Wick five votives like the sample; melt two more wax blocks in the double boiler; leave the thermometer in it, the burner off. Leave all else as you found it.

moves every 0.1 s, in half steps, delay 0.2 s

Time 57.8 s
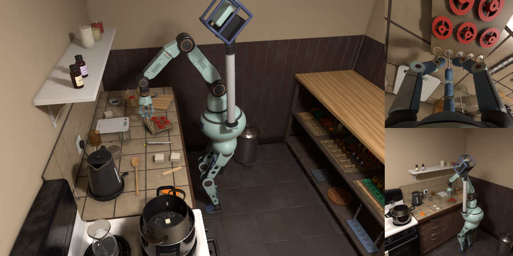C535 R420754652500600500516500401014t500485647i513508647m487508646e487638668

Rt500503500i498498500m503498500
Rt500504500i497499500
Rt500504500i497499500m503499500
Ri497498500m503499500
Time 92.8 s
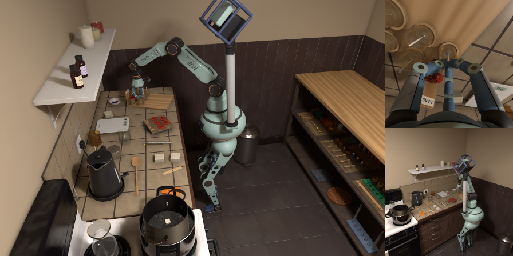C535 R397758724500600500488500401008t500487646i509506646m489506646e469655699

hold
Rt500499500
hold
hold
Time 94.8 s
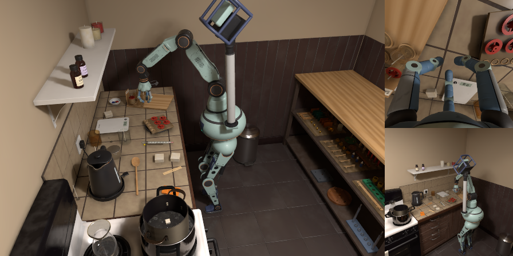C535 R417750688500600500488500401026t500479646i518510646m482511647e488636681

R545520420
R536528434
R527536450
R516536471
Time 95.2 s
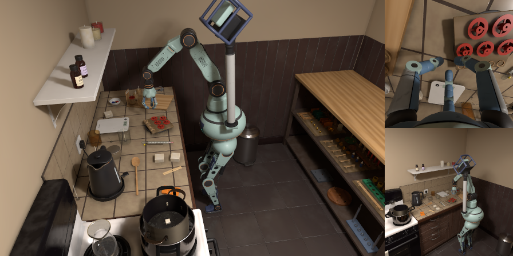C535 R427753670500600501488501401026t500479646i518510646m482511647e493634675

R507532485
R501518496
R500504500
hold
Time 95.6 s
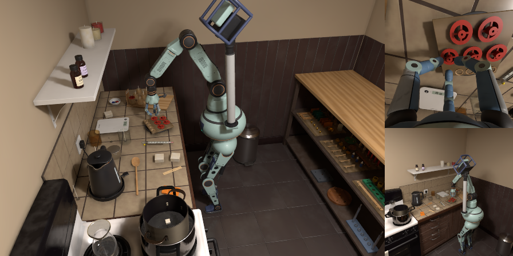C535 R430761665500600500488500401026t500479646i518510646m482511647e490635673

hold
R498516500
R498530498
R498530498
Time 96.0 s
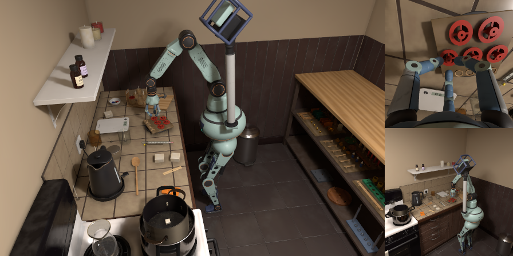C535 R430761665500600500488500401026t500479646i518510646m482511647e489636673

R500520500
R502510500
hold
hold
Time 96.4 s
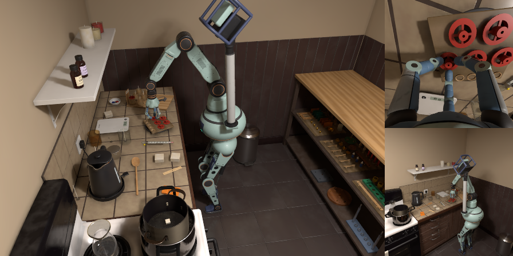C535 R430766664500600500488500401026t500479646i518510646m482510646e486638672

Ri500501501
Rt500499501
Rt500504501i497499501m504498501
Rt500504500i496498500m504498500
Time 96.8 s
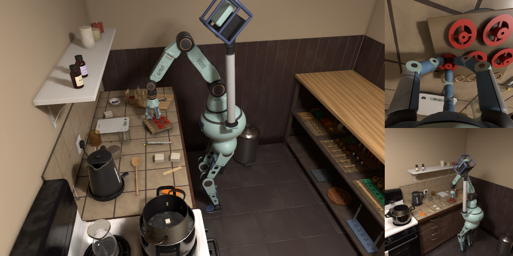C535 R430766664500600500488500401025t500479646i518510646m482510646e486638672

Rt500506500i496498500m504497500
Rt500506500i495497500m505497500
R500504500t500505500
Rt500506500i496497500m505497500
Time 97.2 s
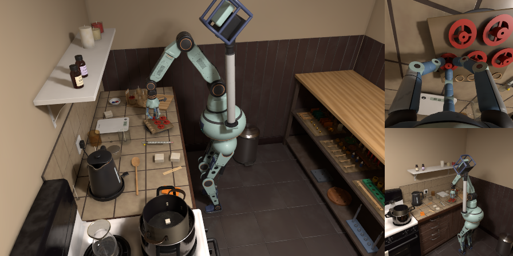C535 R430766664500600500488500401017t500484647i514508647m485508647e486638672

Rt500501499i499499499m502499499
Rt500505497i494497496m506496496
Rt500509495i489494493m511493493
Rt500512494i486492492m514492492
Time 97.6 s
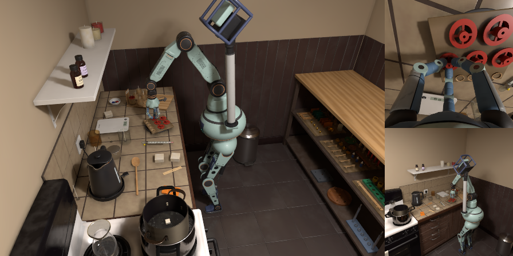C535 R430766665500600500488500401012t500487647i512507647m488507647e486638672

R500500500
R500490500
R500476502m513494493
R498458508
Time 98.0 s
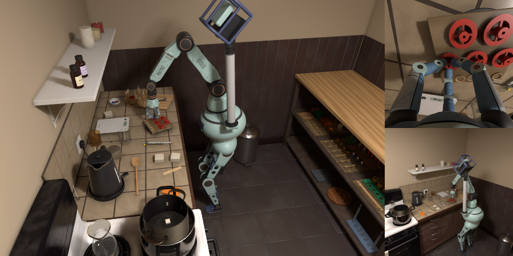C535 R430766664500600500488500401009t500488646i511506646m489506646e487638672

R494446517
R484442538
R475444560
R470456575
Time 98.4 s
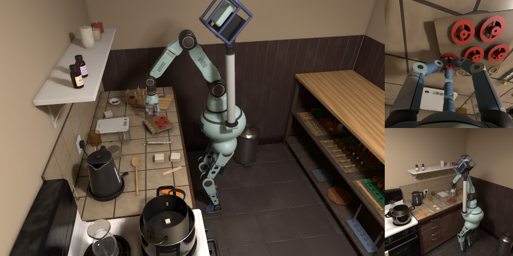C535 R429756667500600500488500401009t500488646i511506646m489506646e493634675

R466468583
R463478590
R463484590
R463490590
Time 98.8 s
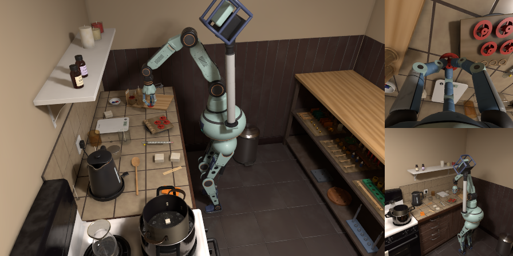C535 R422747684500600499488499401009t500488646i511506646m489506646e492634681

R463496590
R463500590
R462500592
R462500592
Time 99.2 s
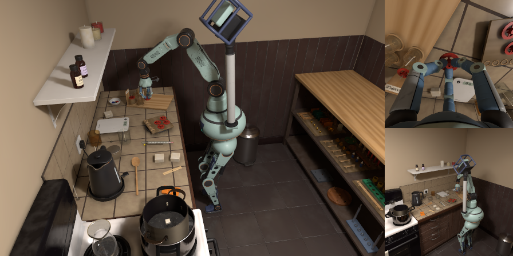C535 R413746704500600499488499401009t500488646i511506646m489506646e485639689

R462500592
R463500590
R465500589
R462500592
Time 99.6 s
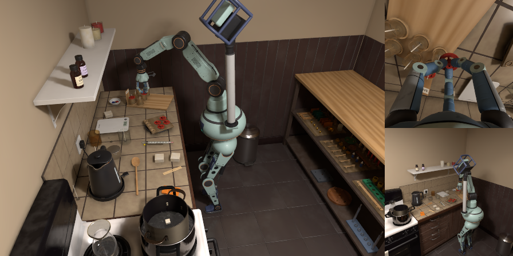C535 R405745725500600499488499401009t500488646i511506646m489506646e478646699

R462500592
R463500590
R465500589
R469502577
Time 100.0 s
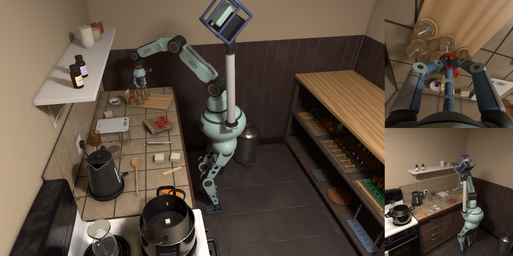C535 R397745745500600499488499401009t500488646i511506646m489506646e470658710

R475504562
R481508543
R488512528
R493510513
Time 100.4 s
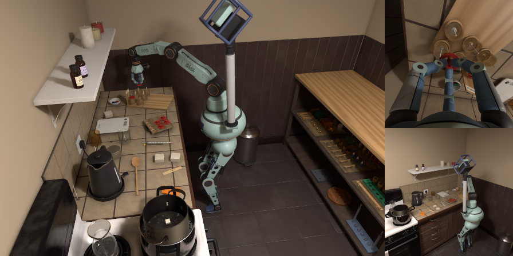C535 R390746761500600499488499401009t500488646i511506646m489506646e464672718

R497504504
hold
hold
R498510500
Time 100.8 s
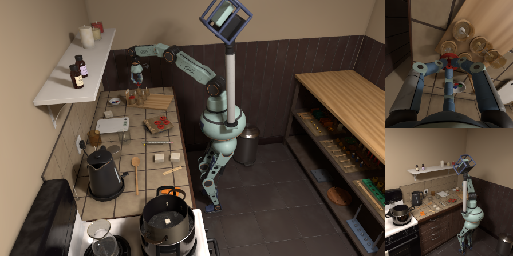C535 R389748763500600500488500401009t500488646i511506646m489506646e463675720

R496522499
R496534499
R498538500
R500536500
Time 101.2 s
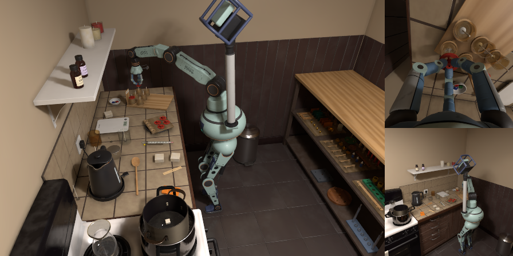C535 R389752763500600500488500401009t500488646i511506646m489506646e463676720

R500530500
R500520500
R500514500
hold
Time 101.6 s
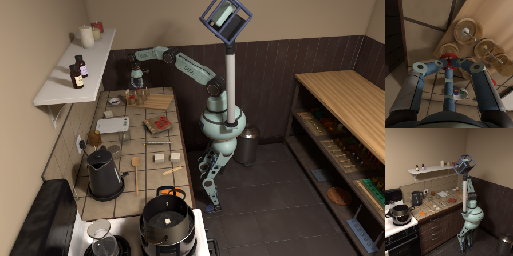C535 R389758763500600500488500401009t500488646i511506646m489506646e462678720

hold
Rt500508496i490494494m510496495
Rt500503499i496498499m503499499
Rt500499500i501501500m499500500
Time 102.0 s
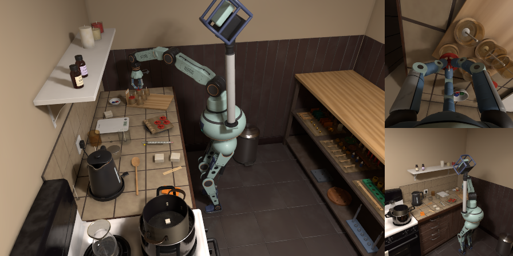C535 R389759763500600500488500401009t500488646i511506646m489506646e462678720

Rt500497500i503502500m497501500
Rt500495500i504502500m496502500
R500502500t500492500i507503500m494504500
Rt500491500i507504500m494504500
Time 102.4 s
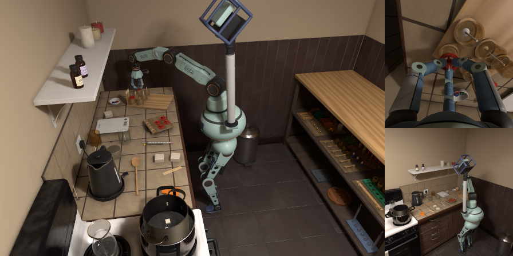C535 R389759763500600500488500401015t500486646i514508646m487507646e462678720

Rt500492500m495504500
R500498500i504503501m496503501
R500482500t500497501i503502501
R503462496t500504499i495497498m505497498
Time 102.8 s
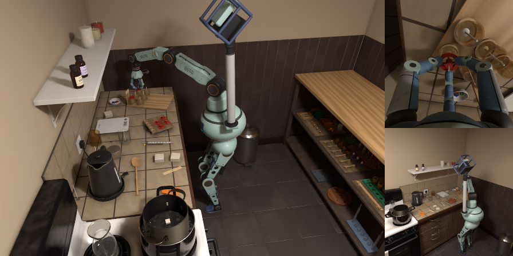C535 R389759763500600500488500401030t500476646i520512646m481511646e462678720

R510452482t500509497i489493495m512493495
R522454464t500501500i499499500m502499500
R535472440t500502499i497498499m503498499
R545490420t500498501i503502502m497501502
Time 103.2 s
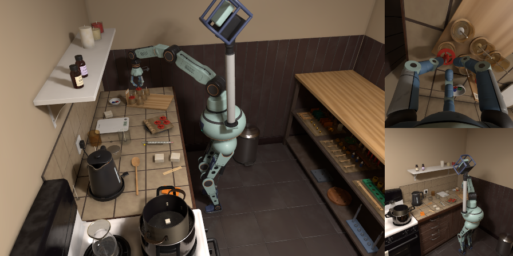C535 R391750759500600500488500401017t500481645i514508644m487508644e465670717

R549498410t500503499i496498499m503498499
R551500411t500499501i501501501m498501501
R551500411t500499502i503502502m496502502
R551500411m495503502
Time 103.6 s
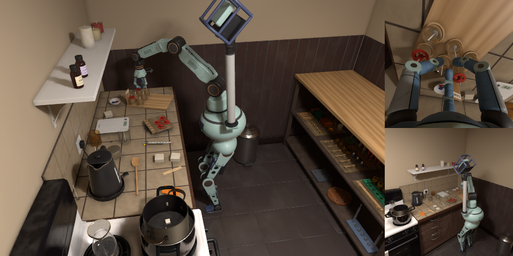C535 R402749740499600500488500401018t500481645i514508645m487508645e474652705

R549500412t500499501
R549500412
R551500411
R551500411
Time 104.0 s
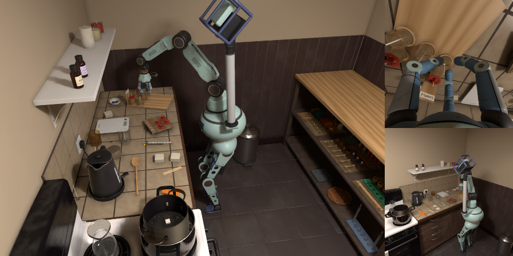C535 R413749721500600500488500401026t500479647i518510647m482510647e483641695

R549500410
R549500412
R549500412
R551500411
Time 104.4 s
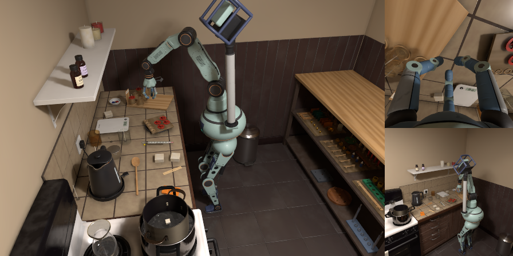C535 R424749701500600501488500401026t500479647i518510647m482511647e493634686

R551504413
R549508410
R547514414
R546522418
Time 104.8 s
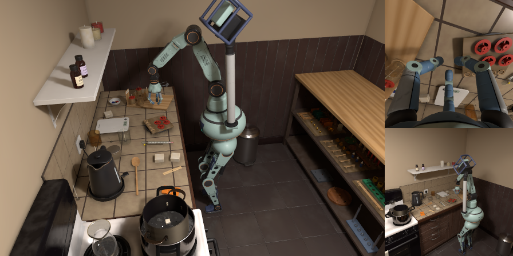C535 R436750681500600501488501401026t500479647i518510647m482511647e501630679

R539530431
R529536449
R516536471
R507532487
